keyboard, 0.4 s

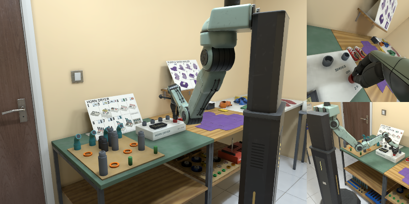R 155 471 1672, 0 100 0, 33 0 94, 0, tips 20 50 148, 31 62 150, 7 61 149, -13 50 71. Base. Camera 584, 0 21 98, 100 2 0

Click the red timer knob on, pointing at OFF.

> d1 f13 w1 thumb 3 24 -10 index -3 -11 -5 middle -1 -12 -6 ring 0 0 1
